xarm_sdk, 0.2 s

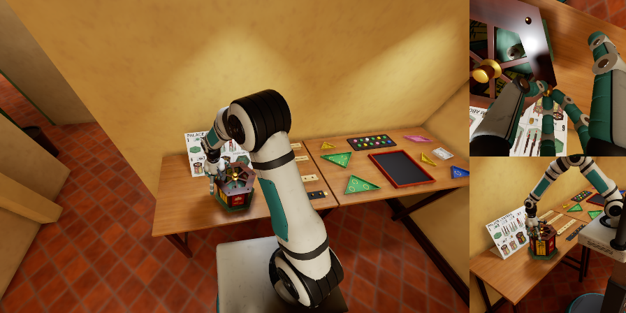R 533 207 1051, 0 0 -100, 56 83 0, 9, tips 0 -14 145, 89 -29 145, 8 10 146, -7 10 147, -89 -29 145. Base. Camera 19 179 1816, 64 -9 -76, -13 -99 0
arm.set_servo_cartesian([532.9, 206.6, 1051.1, 180.0, 0.1, 145.8])
arm.set_gripper_position(50)
arm.move_thumb(0.0, -13.6, 145.5)
arm.move_index(89.4, -29.0, 144.8)
arm.move_middle(7.7, 10.0, 146.0)
arm.move_ring(-6.7, 9.6, 146.5)
arm.move_little(-89.3, -29.5, 144.5)
base.move(0.0, 0.0, 0.0)

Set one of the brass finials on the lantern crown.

arm.set_servo_cartesian([532.9, 206.8, 1046.0, 179.9, 0.0, 145.7])
arm.set_gripper_position(0)
arm.move_thumb(0.0, 8.2, 130.7)
arm.move_index(90.4, -29.1, 144.6)
arm.move_middle(-4.5, -6.4, 132.9)
arm.move_ring(4.6, -7.8, 133.3)
arm.move_little(-89.3, -28.5, 145.5)
base.move(0.1, -0.1, 0.0)
